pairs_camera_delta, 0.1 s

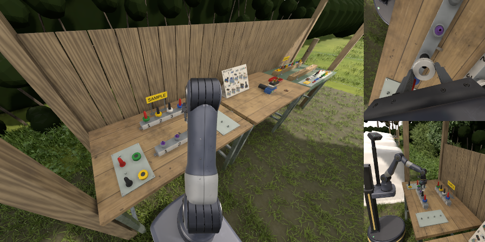R 58 -8 829, 0 75 67, -97 -15 17, 55. Base. Camera 1579, 0 -74 -67

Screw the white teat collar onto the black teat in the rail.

position x=+0 y=+11 z=+11 grip=-8 | base forward=+0 left=+0 turn_left=+0.0
